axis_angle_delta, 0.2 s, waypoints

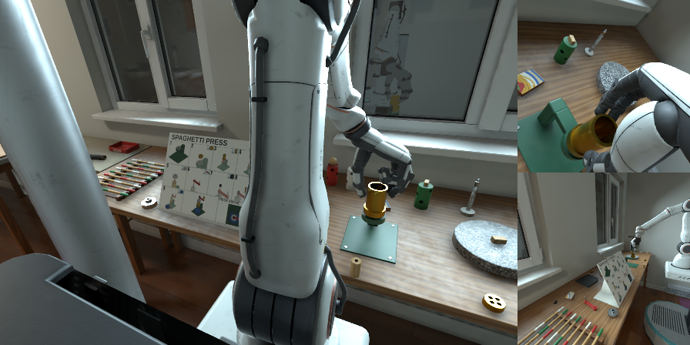R 543 -74 985, -4 -1 -100, 50 -87 -1, 56, tips 22 27 176, 34 105 178, 9 105 178, -14 57 94, -30 55 85. Base. Camera -169 -95 1397, 78 42 -46, 44 -90 -7

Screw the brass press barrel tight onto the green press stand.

position: 0.0 0.0 0.1; rotation: 0.01 -0.08 1.00 13.1; gripper: 4.8; thumb: 0.0 0.7 0.0; index: 0.0 -0.5 0.0; middle: 0.0 -0.6 0.0; ring: 0.0 0.0 0.0; little: 0.0 0.0 0.0
base: 0.0 0.0 0.0
